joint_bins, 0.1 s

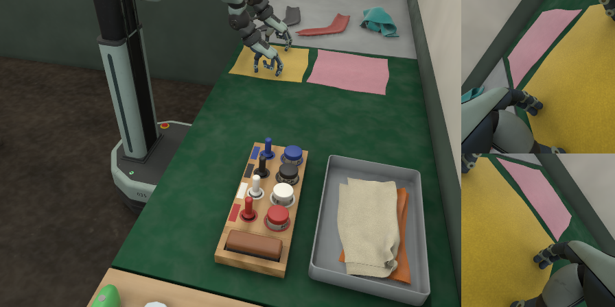R joints 105 22 47 108 43 34 -13, 513 -119 13, 0 -1 -100, 100 4 0, 60, tips 13 3 104, 20 76 105, 5 76 105, -8 34 55. L joints 117 -9 25 106 30 23 20, 509 69 13, 0 0 -100, -100 -5 0, 60, tips 12 -3 104, 20 -75 105, 5 -76 105, -8 -34 56. Torso joints 737. Base. Camera 743 -1292 681, -22 72 -66, 96 29 -1

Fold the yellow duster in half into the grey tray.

128 128 128 128 128 128 128 189 128 128 128 128 128 128 128 128 128 128 128 128 128 128 128 128 128 128 128 189 128 128 128 128 128 128 128 128 128 128 128 128 128 128 128 128
